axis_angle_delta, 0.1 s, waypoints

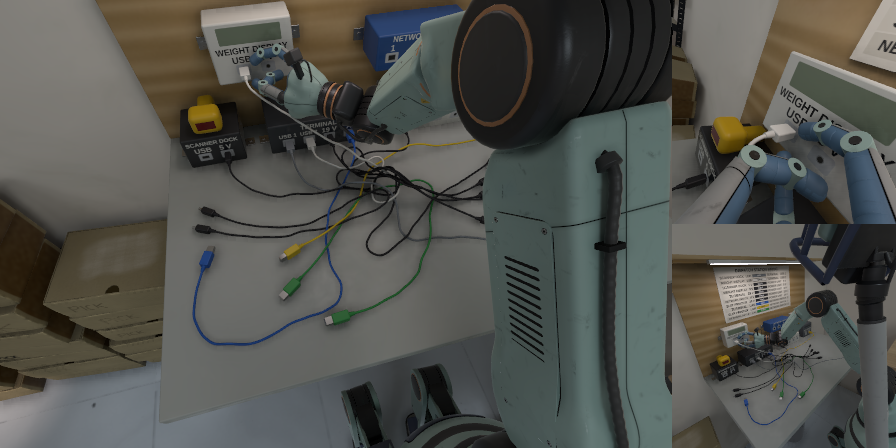R 640 195 1027, 66 75 2, 74 -66 -12, 35, tips 0 28 103, 19 14 146, -22 12 146. Base. Head -15 56. Camera 55 192 1371, 54 -14 -83, -26 -97 0

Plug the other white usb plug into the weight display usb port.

position: -0.4 -2.1 0.9; rotation: -0.47 -0.83 -0.30 0.1; gripper: 4.1; thumb: 0.0 0.0 0.0; index: 1.0 0.4 -0.2; middle: -0.1 0.0 0.0
base: -0.1 0.0 0.0
head: 0.2 -0.1
